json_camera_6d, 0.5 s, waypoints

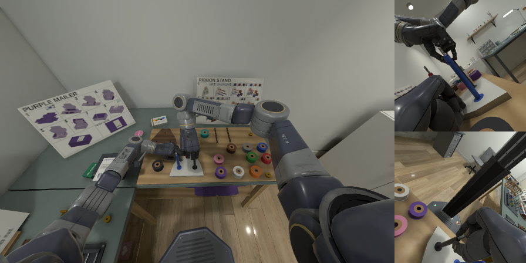R -14 105 592, 0 68 74, 21 72 -66, 1, tips 15 36 124, 16 59 125, 6 44 74, -10 40 66, -21 39 59. L -94 150 699, 65 56 51, -75 38 54, 0, tips 21 -44 80, 17 -51 125, 6 -44 75, -10 -40 66, -23 -38 59. Base. Camera 642, 0 -68 -73
{"right": {"position": [-0.014, 0.105, 0.592], "rotation": [0.978, -0.155, 0.138, 0.207, 0.720, -0.662], "gripper": 0.001, "thumb": [0.015, 0.036, 0.124], "index": [0.016, 0.059, 0.125], "middle": [0.006, 0.044, 0.074], "ring": [-0.010, 0.040, 0.066], "little": [-0.021, 0.039, 0.059]}, "left": {"position": [-0.094, 0.150, 0.699], "rotation": [-0.112, 0.734, -0.669, -0.753, 0.377, 0.540], "gripper": 0.000, "thumb": [0.021, -0.044, 0.080], "index": [0.017, -0.051, 0.125], "middle": [0.006, -0.044, 0.075], "ring": [-0.010, -0.040, 0.066], "little": [-0.023, -0.038, 0.059]}, "base": [0.000, 0.000, 0.000]}

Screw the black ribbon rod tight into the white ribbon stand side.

{"right": {"position": [-0.013, 0.105, 0.593], "rotation": [0.835, 0.401, -0.376, -0.550, 0.614, -0.566], "gripper": 0.000, "thumb": [0.016, 0.050, 0.120], "index": [0.018, 0.045, 0.120], "middle": [0.006, 0.044, 0.069], "ring": [-0.010, 0.040, 0.061], "little": [-0.020, 0.040, 0.054]}, "left": {"position": [-0.092, 0.160, 0.707], "rotation": [-0.113, 0.728, -0.676, -0.764, 0.371, 0.527], "gripper": 0.000, "thumb": [0.021, -0.044, 0.080], "index": [0.018, -0.046, 0.123], "middle": [0.006, -0.044, 0.075], "ring": [-0.010, -0.041, 0.066], "little": [-0.023, -0.038, 0.059]}, "base": [0.000, 0.000, 0.000]}
